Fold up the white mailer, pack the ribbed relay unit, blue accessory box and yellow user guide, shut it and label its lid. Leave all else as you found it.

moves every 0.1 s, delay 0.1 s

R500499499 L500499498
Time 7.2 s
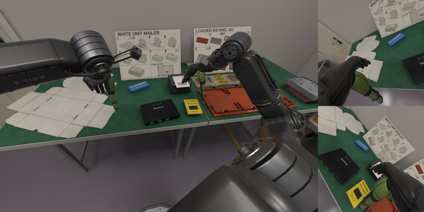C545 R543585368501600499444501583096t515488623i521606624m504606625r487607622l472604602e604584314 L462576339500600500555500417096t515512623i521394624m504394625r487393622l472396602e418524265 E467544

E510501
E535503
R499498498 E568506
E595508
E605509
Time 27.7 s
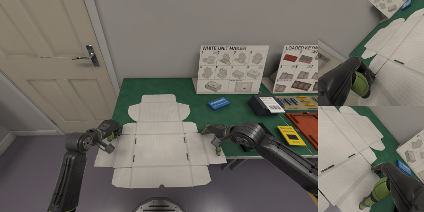C547 R567643325503599490469511594096t515488623i521606624m504606625r487607622l472604602e625598252 L454644337509597521466523409000t521456580i518456623m506456574r490460566l478462559e433631236 E500547

R498502513 L498502513i500504499 B485499500
R498502513 L499502514 B484500499
R498502514m501497501 L499502514i500502499 B484500499
R497502514 L498502514500499500500e505500514 B484499499
R497502514m500497501 L498502514e505500514 B484499500
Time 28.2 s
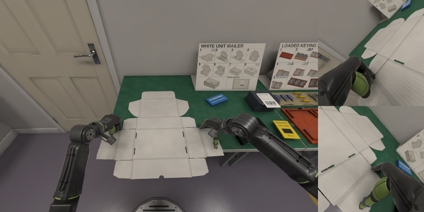C547 R567643334503599489469511594096t515488623i521606624m505606625r487607622l472604602e622601258 L454644345509597521466523409000t521456580i518455624m506456574r490460566l478462559e434631244 E500547

R498502514 L499502514e503498514 B484500500
R498501513 L499502513 B484500500
R498501513 L498502513 B485499499
R498502512 L498502512 B486499499
R498502511 L499502511 B487500500
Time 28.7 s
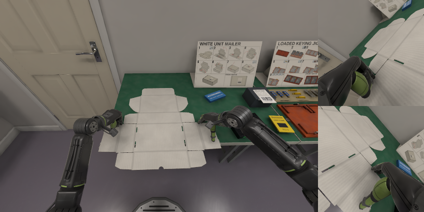C547 R566643342503599489468511594096t515488623i521606624m504607626r487607622l472604602e617603264 L453644353508597522467523409000t521456580i518454624m506456574r490460566l478462559e434629252 E500547

R499502510m501497500 L499502510i500502499 B488500500
R498502508 L499502508 B490500500
R498501507 L499502507 B491500500
R498501505499499500500m501496501 L499502506i500502499 B492500500
R498501503 L498502504 B494499500
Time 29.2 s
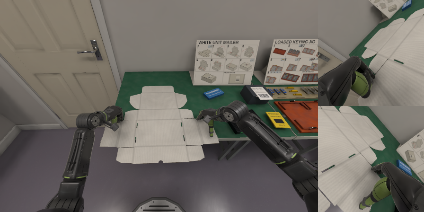C547 R566643348503599489469511594096t515488623i521606624m504607625r487607622l472604602e615603268 L453644359508597522467523409000t521456580i517453624m506456574r490460566l478462559e434628257 E500547

R498501501 L499502501i500501500 B496500500
R499501501 L499502500499500500500
hold
Rm502496501 Li500501499
hold
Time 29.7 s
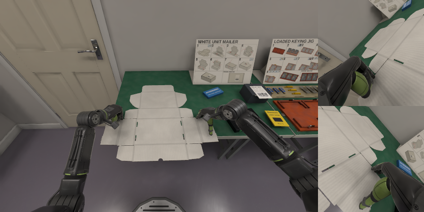C547 R566643349503599489468511594096t515488623i521606624m504606625r487607622l472604602e614603270 L453644360509597521467523409000t521456580i517453624m506456574r490460566l478462559e434628258 E500547

hold
R499499499500500500500 L499499499500500500500i500499500
R499499496 L499500499
R499500492
R500501490
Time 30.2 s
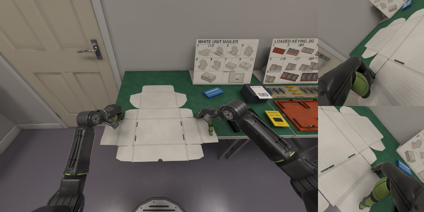C547 R566643348503599490468511594096t515488623i521606624m505606625r487607622l472604602e615603268 L453644360509597521467523409000t521456580i518455624m506456574r490460566l478462559e434628258 E500547

R500501491
R499500494m500498501 L500501499
R499500496 Li499498500
hold
hold
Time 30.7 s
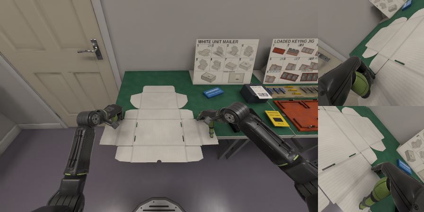C547 R566643346503599490468510594096t515488623i521606624m504607625r487607622l472604602e616603267 L453644360509597521467523409000t521456580i518455624m506456574r490460566l478462559e434628258 E500547

R500488503499501501500t500504501i500496501m500497500r500495500l500497502 L500488502
R499477507499503503500t500512501i500488501m500499500r500488500l500491505 L502478503i499497501
R498478510499509509500t500508501i500487501r500488500 L509481495502501499500i499498501
R497487510499516515500t500506500i500495500r500495500l500497502 L516493484503501499500i500498501e500504485
R497492509499519519500t500501500l501499500 L520499478504501499500e495505479
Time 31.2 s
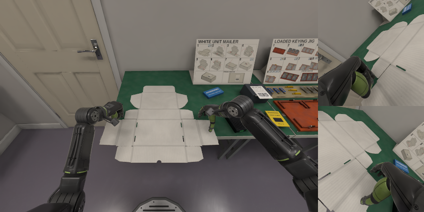C547 R565636349489599489480509598087t515498624i521593626m504606626r488595622l472596606e615603268 L457638358509597523466525409000t521456580i517453624m506456574r490460566l478462559e434628257 E500547

R497492509499519520500t500509501i500497500m500497500r500500499 L520499478504501498500i500499500e498506479
R497493509499519519500t500503500i500498500m500496500r500497500l500498501 L519500478503501498500
R497492511499520519500m500489500 L519499479503501498500
R497492511499520519500m500489500 L519500480503501499500e502503480
R497492510499519519500t500511500i500494500m500499500 L519500480503501499500i500498501e495501480
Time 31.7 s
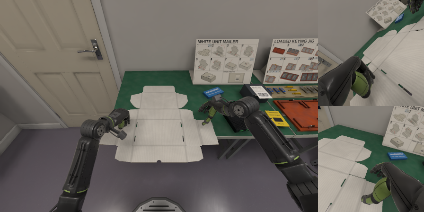C547 R562631356451587498514510599077t515502624i521592626m504596625r488592622l472593608e611608265 L467638347512595529465532412000t521456580i518454624m506456574r490460566l478462559e435631246 E500547

R497492510499519519500t499500500i500500499m500497500 L519500479503501498500e499502480
R497492511499520519500t500498500i500501500m500497500 L519500478503501498500e505503478
R498491511499520519500t500494500 L519500479504501499500e502502479
R498491511499519519500 L519500479504501499500e497500481
R498491511499519519500 L519500479503501498500e500500481
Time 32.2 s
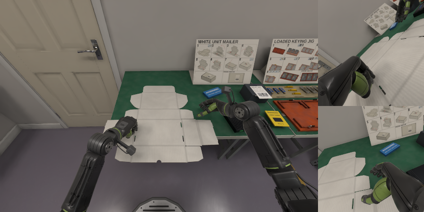C547 R560627363426565519543523588075t515502625i521592626m504592626r488592622l472593608e604616263 L478638337515592535465538415000t521456580i518452625m506456574r490460566l478462559e435632235 E500547

R498492511499519518500 L519500479503502498500e501499482
R498491511499520519500 L519500479503502499500e499498482
R499492511498519519500t500505500i500495500m500494500r500494500l500495501 L519500478503501499500e501498481
R499495513493512517500t500511500i500489500m500488500r500488500l500489501 L519500479503501498500e502499481
R499498517488504515500i500489500l500493501 L519500479503501498500e501498483
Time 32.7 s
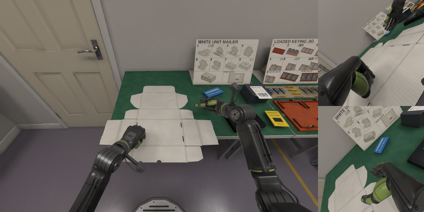C547 R559622371418540542557546568065t515506625i521586626m504586626r488586622l472587609e592622264 L489639326518590540464544418000t521456580i518452625m506456574r490460566l478462559e436631225 E500547

R500502521484497513500t500503500i500496500m500495500r500495500l500495500 L519500479503501499500e503498481
R499505523480492513500t500503500i500498500m500498500r500498500 L520500479503501499500e504497481
R499507524478489512500t500501500 L520500479504501498500e502497483
R499506523479489512500t501510499i500494499m500497499 L518500480504501498500e500497485
R499506519483491510500t500503500i500498500m500498500 L515500483503501499500e500497488
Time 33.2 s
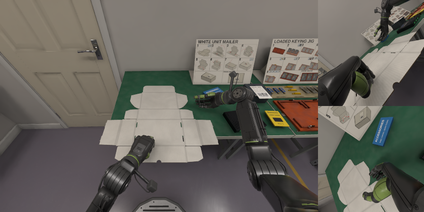C547 R558625382406528517533580551050t515514625i521579625m504580625r488580622l472582609e590609286 L500639315521587546464550421000t521456580i518452625m506456574r490460566l478462559e437629215 E500547

R499505515487493508500t499500500i500501500m499500500 L512499486502501499500e500497491
R499505513488494506500t499497500m500501500 L510500487502501499500e500497492
R498504510490496504500t500498500m500501500 L507507489e497498494
R498503505495499502500 L503518494e495498497
R497503500 L500526498
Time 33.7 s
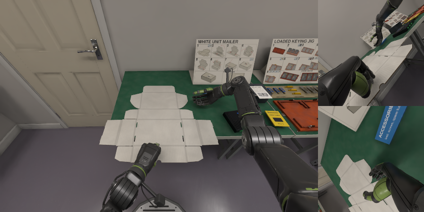C547 R557628388402519503519591537051t515514624i521580625m504580625r488580622l472582609e585593301 L505642310522585548463553423000t521456580i518452625m506456574r490460566l478462559e437628211 E500547

R498501500 L499528499
R491500500 L499522499
R478499500 Li499501500
R469499500 L499501500
R466499500
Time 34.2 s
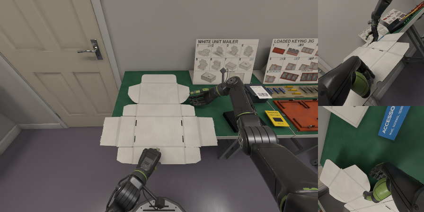C547 R549628389402520503520591537051t515514624i521580625m504580625r488580622l472582609e582596301 L505651310522585548463553423000t521456580i517452625m506456574r490460566l478462559e437627209 E500547

R467498499 Li500501500
R467498499 L499500499i500501500
R475501500503500500500t500505500i500490500m500495500r500495500l500494500 L500489499
R490507502508499501500i500496500 L500471500
R499510501508499501500t500505500i500502500m500495500r500495500l500495500 L500461512i500499500
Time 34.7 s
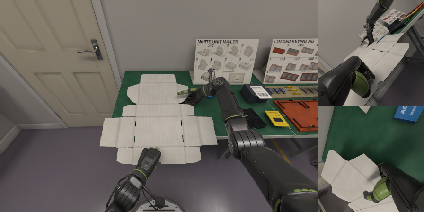C547 R536630389402519504519589542043t515517625i521574625m504576625r488576622l472577609e576600300 L505646310522585548463553423000t521456580i517453624m506456574r490460566l478462559e437628210 E500547

R501505500505500501500t500504500m500495500r500495500l500495500 L500465532
Rt500504500m500495500r500495500 L500478548
Rt500504500 L499493556i500501500
Ri500497500m500500499 L499504550
Rt501511497i500492499m500499499 L498512536i500501500
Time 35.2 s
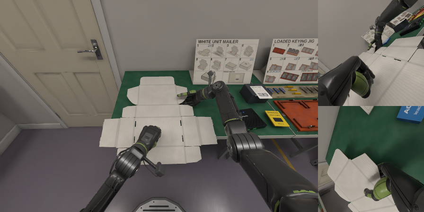C547 R536631389402518505518587545037t515523625i521579625m504570625r488570622l472572609e576601298 L505637333522585547463552423000t521456580i517453624m506456574r490460566l478462559e438632236 E500547

Rt502521494i500487498m500496498 L498518520i500499500
Rt502524492i500486498m500494499 L499523508
Rt501514495i500492498m500496499 L500520502
Rt498483505i500501501m500503502 L499515499i500498501
Ri500503502m500504502
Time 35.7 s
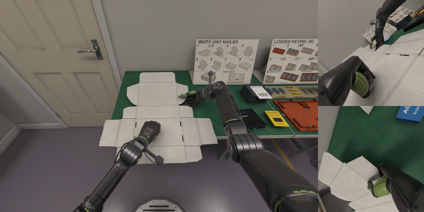C547 R536631390402518505518587546011t517542619i521568624m504568624r488570622l472572609e576601299 L505643340524584549464554424000t521456580i518454624m506456574r490460566l478462559e438632240 E500547

R500499501i500503502m500503502 Li499498501
hold
Ri500498500 Li499497501
Rt500499500i500496499
R499496499502500500500m500498499r500499499
R500487492511499501500i500496499r500498499
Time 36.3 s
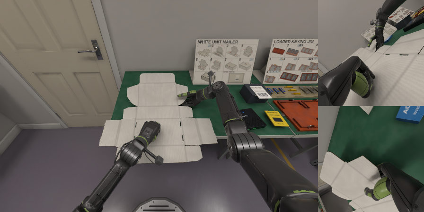C547 R536631390402518505518587546032t515524624i521572626m504572626r488571622l472572609e576602299 L505643340524584549464554424000t521456580i517453624m506456574r490460566l478462559e438632240 E500547

R501479484521498503500i500496499m500498499
R501477478525497504500i500495499m500497499 Li499496501
R501478475525497504500
R501481473525496503500
R501484472525496503500 Li499495501
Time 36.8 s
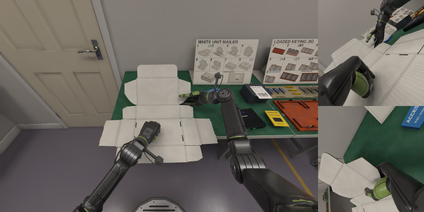C547 R536620380401511506512563576030t515524624i521569625m504570625r487571621l472572609e580617281 L505644340524584549464554424000t521456580i517453624m506456574r490460566l478462559e438632240 E500547

R501487471525496503500m500498499r500498500
R501490469525496503500i500498500
R501494468525496502500 Li499494502
R501497468525495502500
R501501469525495501500e501509472
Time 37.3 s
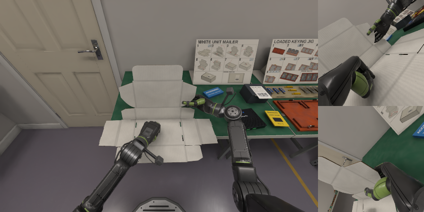C547 R537615363400505502503522598029t515524624i521568625m504569625r487571622l472572609e578627264 L505644340523584549464554424000t521456580i517452625m506456574r490460566l478462559e438632240 E500547

R501504469525495501500i500501500e504507473 Li499496501
R501508469524495500500i500502500r500497500e503506476
R500511470524495500500e499505480
R500514472525495499500e500503484 Li500498500
R500515476523496499500r501497499e498503489 Li500499500
